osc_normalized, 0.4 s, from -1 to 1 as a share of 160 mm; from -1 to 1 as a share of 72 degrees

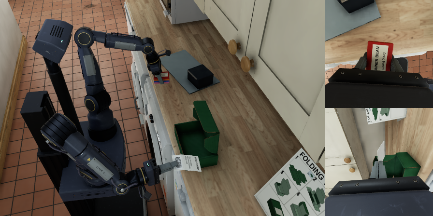R 408 -307 185, 97 26 0, 0 0 -100, 0. L 416 318 132, 28 -3 -96, -9 -100 0, 57. Base. Camera 335 -989 1164, 4 72 -69, 99 -10 -5

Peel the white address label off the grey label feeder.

[0.000, -0.002, 0.000, 0.000, 0.000, 0.000, 1.00, 0.000, -0.002, 0.001, 0.000, 0.000, 0.000, 0.06, 0.018, -0.085, 0.007]
